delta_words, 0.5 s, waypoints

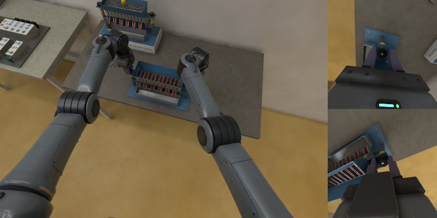R 142 695 414, 0 100 0, 85 0 -53, 35. L -196 694 509, 0 100 0, 22 0 98, 34. Base. Camera 866, 0 93 36, 100 0 0

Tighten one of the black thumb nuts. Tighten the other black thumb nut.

R right 0 ccw 67 L right 1 near 1 ccw 67 B500500500
